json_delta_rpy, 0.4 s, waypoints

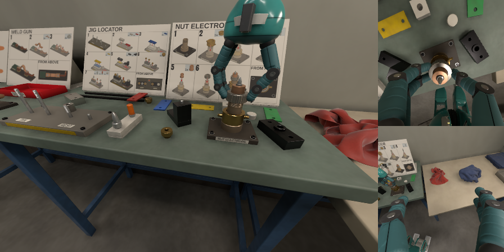R 289 -308 374, 79 18 -59, 23 -97 2, 126, tips 0 -75 146, 12 74 147, -12 74 147. L 458 135 101, 0 0 -100, 4 -100 0, 35, tips 0 26 145, 12 -26 146, -12 -26 146. Base. Head 37 31. Camera 179 54 182, 68 52 -52, 61 -80 0

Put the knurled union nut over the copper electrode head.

{"right": {"position": {"x": 0.1, "y": 0.1, "z": 0.2}, "thumb": {"thumb_x": 0.0, "thumb_y": 0.1, "thumb_z": 0.0}, "index": {"index_x": 0.0, "index_y": -0.1, "index_z": 0.0}, "middle": {"middle_x": 0.0, "middle_y": -0.1, "middle_z": 0.0}}, "left": {"position": {"x": -0.9, "y": 1.0, "z": -2.0}, "rotation": {"roll": 0.0, "pitch": -0.1, "yaw": -38.2}, "grip": 0.16, "thumb": {"thumb_x": 0.0, "thumb_y": -19.9, "thumb_z": -7.0}, "index": {"index_x": 0.0, "index_y": 15.0, "index_z": -4.0}, "middle": {"middle_x": 0.0, "middle_y": 15.9, "middle_z": -4.9}}, "head": {"pan": -0.2, "tilt": -0.1}}
